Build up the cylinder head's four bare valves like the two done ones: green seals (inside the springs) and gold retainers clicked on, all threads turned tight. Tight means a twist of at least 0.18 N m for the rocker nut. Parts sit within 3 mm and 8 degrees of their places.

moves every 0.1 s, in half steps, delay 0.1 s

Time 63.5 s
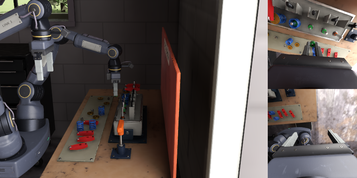C518 R420574529500600500496500400110e349547541 L476635647500600500513500401017e403558667

L530490406500492500500
L526498421500492500500
L519506438498494498500
L510514463498494498500
L504516481500492500500
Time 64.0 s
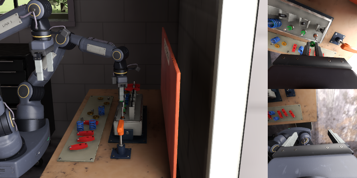C518 R420574529500600500496500400110e349547542 L484634624500600500520500402017e413563656

L501516494
L500516498
L498514502
L496510502500504498500
L496506502500516500500
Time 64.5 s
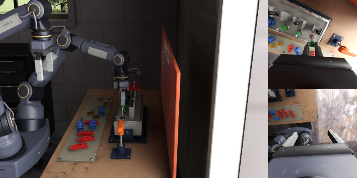C518 R420574529500600500496500400110e349547542 L485638622500600500524500403017e415564654

L498504502500530500500
L498506502500538500500
L498508500500536500500
L498504500500524500500
hold
